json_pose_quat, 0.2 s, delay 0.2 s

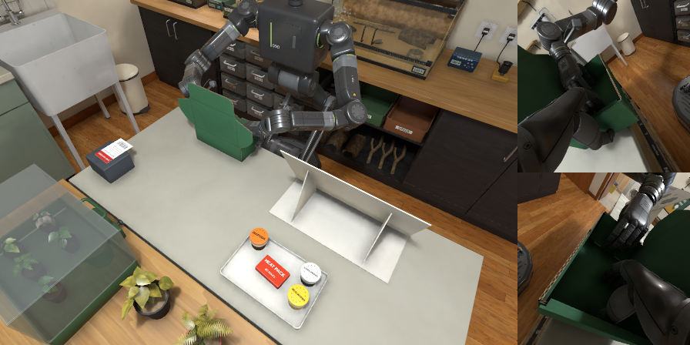R 508 -55 817, 1 1 -100, 8 100 1, 62, tips 15 9 124, 22 85 126, 4 85 125, -12 86 122, -28 88 109. L 479 101 835, 0 -15 -99, -2 99 -15, 38, tips 15 -22 124, 21 -74 125, 4 -75 125, -13 -73 122, -28 -74 109. Base. Camera 1211 633 1660, -55 -37 -75, -57 82 1
{"right": {"position": [0.508, -0.055, 0.817], "rotation": [0.004, 0.039, 0.999, 0.003], "gripper": 0.062, "thumb": [0.015, 0.009, 0.124], "index": [0.022, 0.085, 0.126], "middle": [0.004, 0.085, 0.125], "ring": [-0.012, 0.086, 0.122], "little": [-0.028, 0.088, 0.109]}, "left": {"position": [0.479, 0.101, 0.835], "rotation": [0.001, 0.010, -0.997, 0.076], "gripper": 0.038, "thumb": [0.015, -0.022, 0.124], "index": [0.021, -0.074, 0.125], "middle": [0.004, -0.075, 0.125], "ring": [-0.013, -0.073, 0.122], "little": [-0.028, -0.074, 0.109]}, "base": [0.000, 0.000, 0.000]}

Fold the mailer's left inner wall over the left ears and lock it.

{"right": {"position": [0.506, -0.057, 0.806], "rotation": [-0.002, 0.037, 0.999, -0.005], "gripper": 0.063, "thumb": [0.014, 0.010, 0.124], "index": [0.021, 0.084, 0.125], "middle": [0.004, 0.090, 0.126], "little": [-0.028, 0.087, 0.109]}, "left": {"position": [0.489, 0.106, 0.826], "rotation": [0.003, 0.010, -0.998, 0.067], "gripper": 0.016, "thumb": [0.016, -0.032, 0.122], "index": [0.021, -0.069, 0.125], "middle": [0.004, -0.070, 0.125], "ring": [-0.013, -0.070, 0.121], "little": [-0.028, -0.071, 0.109]}}
